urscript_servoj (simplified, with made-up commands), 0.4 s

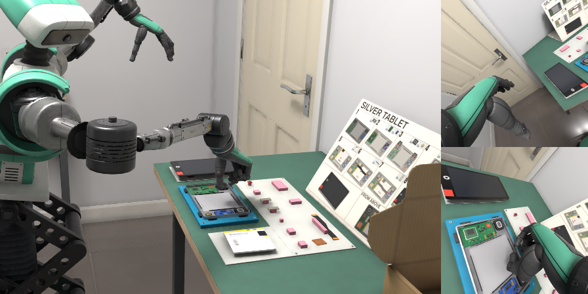R joints 105 68 -100 111 84 -52 9, 522 -217 897, -5 -5 -100, 81 58 -7, 6, tips 17 32 107, 18 62 108, 7 43 74, -10 39 65, -22 40 58. L joints 116 65 -59 126 -90 105 -122, 400 208 1167, 0 0 -100, -100 0 0, 96, tips 15 12 123, 21 -106 124, 4 -106 125, -13 -107 122, -28 -104 102. Torso joints 208. Base. Camera 83 -1512 1494, 29 90 -33, 96 -29 3
right: servoj([1.8336, 1.1834, -1.7495, 1.9327, 1.4720, -0.9001, 0.1654])
right: rq_move(239)
right: set_thumb([0.017, 0.032, 0.107])
right: set_index([0.018, 0.062, 0.108])
right: set_middle([0.007, 0.043, 0.074])
right: set_ring([-0.010, 0.039, 0.065])
right: set_little([-0.022, 0.040, 0.058])
left: servoj([2.0202, 1.1406, -1.0212, 2.1962, -1.5681, 1.8326, -2.1272])
left: rq_move(0)
left: set_thumb([0.015, 0.012, 0.123])
left: set_index([0.021, -0.106, 0.124])
left: set_middle([0.004, -0.106, 0.125])
left: set_ring([-0.013, -0.107, 0.122])
left: set_little([-0.028, -0.104, 0.102])
set_torso([0.208])
set_base([0.000, 0.000, 0.0000])

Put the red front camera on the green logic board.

right: servoj([1.8220, 0.9580, -1.7500, 1.8416, 1.1926, -0.9521, 0.7071])
right: rq_move(238)
right: set_middle([0.007, 0.043, 0.075])
right: set_ring([-0.010, 0.040, 0.066])
right: set_little([-0.021, 0.039, 0.060])
left: servoj([2.0188, 1.1416, -1.0217, 2.1967, -1.5683, 1.8310, -2.1275])
set_base([0.000, 0.000, 0.0002])
